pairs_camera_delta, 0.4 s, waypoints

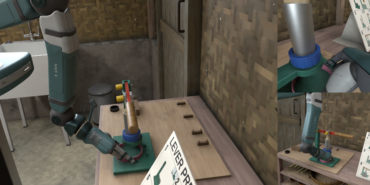R -49 199 874, 62 50 60, 51 33 -80, 70, tips 15 -11 123, 15 103 124, 6 44 74. Base. Camera 584, -7 -91 -42

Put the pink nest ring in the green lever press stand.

position x=-22 y=+16 z=-28 rotation rx=+0.3 ry=+4.2 rz=+2.0 grip=+1 thumb thumb_x=+0 thumb_y=+0 thumb_z=+0 index index_x=+0 index_y=+1 index_z=+0 middle middle_x=+0 middle_y=+0 middle_z=+0 | base forward=+0 left=+0 turn_left=+0.0
